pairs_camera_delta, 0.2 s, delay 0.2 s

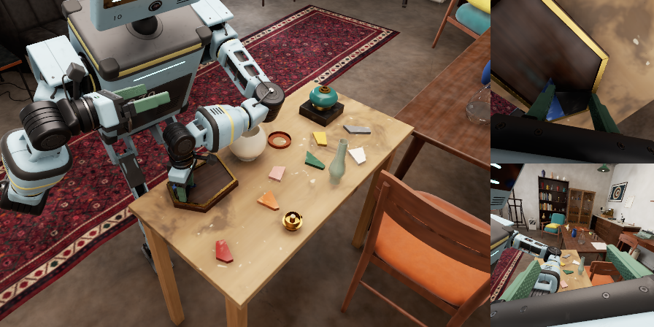R -194 -143 815, 81 -36 47, 57 28 -77, 110. L -179 81 1209, -1 71 71, -23 69 -69, 56. Base. Camera 1725, 0 -72 -70

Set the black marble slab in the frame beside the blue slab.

R: position x=+0 y=+0 z=+0 | L: position x=-2 y=+0 z=+0 rotation rx=-0.2 ry=-0.1 rz=+0.1 grip=-10
